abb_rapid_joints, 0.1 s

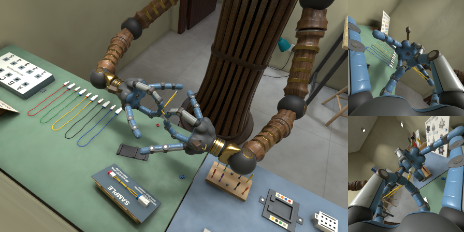R joints 50 53 -76 82 138 -64 97, 735 -57 1020, 0 100 0, 0 0 -100, 0, tips 0 -8 163, 133 0 167, 0 9 163, -132 0 168. L joints 27 38 -44 76 117 -72 104, 762 -31 1020, 0 -100 9, 3 9 100, 17, tips 0 18 163, 143 0 161, 0 -19 163, -146 0 158. Torso joints 291. Base. Camera 1151 198 1577, -57 -29 -77, -51 86 6
T_ROB_R: MoveAbsJ [49.5,52.7,-76.1,82.5,137.8,-64.4,96.8], vmax, fine, tool0;
T_ROB_R: g_MoveTo 0.0;
T_ROB_R: Set_thumb [0.0,-7.9,162.9];
T_ROB_R: Set_index [133.5,0.0,167.3];
T_ROB_R: Set_middle [-0.1,9.2,163.1];
T_ROB_R: Set_ring [-131.6,0.0,168.5];
T_ROB_L: MoveAbsJ [27.3,38.1,-44.3,76.2,117.4,-72.2,104.3], vmax, fine, tool0;
T_ROB_L: g_MoveTo 17.0;
T_ROB_L: Set_thumb [0.0,17.9,163.1];
T_ROB_L: Set_index [142.7,0.0,160.6];
T_ROB_L: Set_middle [0.1,-18.7,162.6];
T_ROB_L: Set_ring [-145.5,0.0,157.8];
Set_torso [291.3];
Set_base [0.0,0.0,0.0];

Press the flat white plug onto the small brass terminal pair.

T_ROB_R: Set_thumb [0.0,-0.9,156.9];
T_ROB_R: Set_index [130.2,0.0,169.7];
T_ROB_R: Set_middle [0.9,0.2,156.7];
T_ROB_R: Set_ring [-130.4,0.0,169.2];
T_ROB_L: MoveAbsJ [27.4,38.0,-44.3,76.5,117.3,-72.1,104.6], vmax, fine, tool0;
T_ROB_L: g_MoveTo 8.0;
T_ROB_L: Set_thumb [0.0,12.9,163.1];
T_ROB_L: Set_index [146.0,0.0,157.3];
T_ROB_L: Set_middle [0.0,-14.5,162.6];
T_ROB_L: Set_ring [-145.0,0.0,158.4];
